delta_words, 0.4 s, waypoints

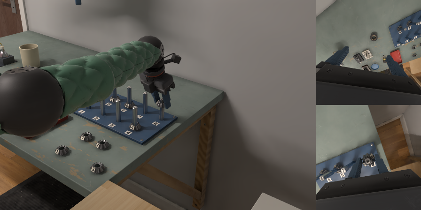R 29 546 1009, 22 95 23, 70 1 -71, 39. L -296 281 1335, 0 100 0, 23 0 -97, 110. Camera 625, 1 48 88, 100 -3 0

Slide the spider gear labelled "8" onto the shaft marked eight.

R left 1 down 47 tipaway 0 close 39 L right 0 tipaway 0
